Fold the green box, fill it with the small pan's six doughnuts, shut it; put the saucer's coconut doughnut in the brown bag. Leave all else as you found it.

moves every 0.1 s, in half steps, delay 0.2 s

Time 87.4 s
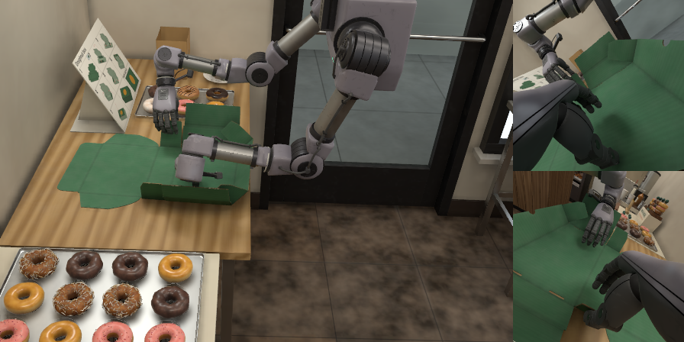C535 R443751671516599499496500400034t515519625i522567626m505567626r487568622l467569609e512701686 L465764613497595529512530405076t517498625i525407626m505407626r485406622l462408608e546719583

Rt500506500i499494500m500494500r500494500l501495500
Rt499506500i499494500m500494500r500494500l501495500 Lt493507498
Rt499506500i499494500m500494500r501494500l501495500 Lt493507498
Rt500507500i499494500m500494500r501494500l501495500
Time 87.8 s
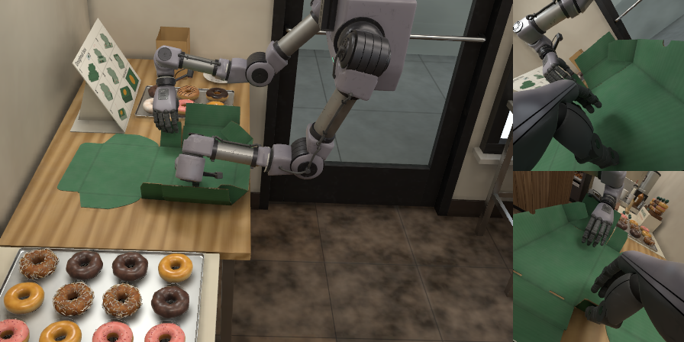C535 R443751671516599499496500400020t515526625i522560626m505560626r488562622l469563609e512701686 L465764613497595529512530405076t516498625i525407626m505407626r485406622l462408608e546719583

Rt500507500i499493500m500494500r501494500l501495500 Lt493507499
Rt500507499m500494499r501494500l501495500 Lt493508499
Rt500507499i500496499r500495500l501495500
Rt500506500l501495500 Lt492508498
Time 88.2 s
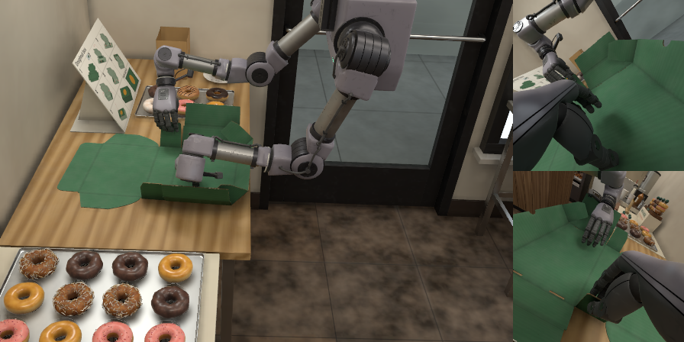C535 R443751671516599499496500400004t515534625i521553626m505553626r489554622l470557609e512701686 L465764613497595530512530405076t516498625i525407626m505407626r485406622l462408608e546719583

Rt500501500i500498499m500500501 L503520502
Rt501508497i499493498m500498499r500495499l501495500 Lt492508498
Rt502516493i499489496m500495497 Lt492508498
Rt503522490i499487494m500494496r500496498
